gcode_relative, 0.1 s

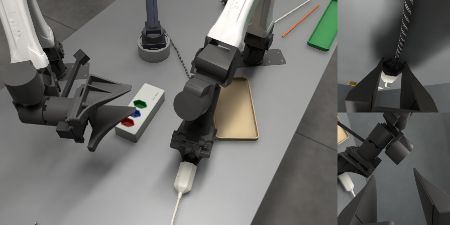R 357 -71 203, 23 97 2, 5 -4 100, 68. L 391 61 14, 48 -23 -85, 40 92 -3, 34. Camera 763 -32 683, -60 6 -79, 10 99 0

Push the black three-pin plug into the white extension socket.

T2 G91 G1 X0.6 Y-0.4 Z0.0 A0.0 B-0.3 C0.0 S24.5
